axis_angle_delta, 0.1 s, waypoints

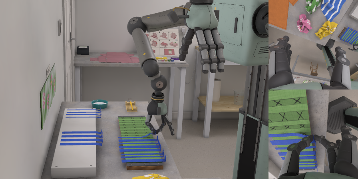R 327 -211 55, 2 -1 -100, -95 31 -2, 0, tips 0 -7 143, 23 82 144, 0 6 146, -23 78 145. L 548 424 527, 0 0 -100, 0 -100 0, 126, tips 0 76 145, 23 -74 147, 0 -74 147, -23 -74 147. Base. Camera 1093 1246 720, -39 -88 -27, -92 40 3

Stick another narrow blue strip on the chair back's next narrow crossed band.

right position: -0.2 0.0 -1.4; rotation: 0.61 0.79 0.00 1.2; thumb: 0.0 0.9 -0.5; index: 0.0 0.0 0.0; middle: 0.0 -1.8 -0.9; ring: 0.0 0.0 0.0
left position: 0.0 0.0 0.0; rotation: 0.31 -0.84 0.45 0.1
base: 0.0 0.0 0.0
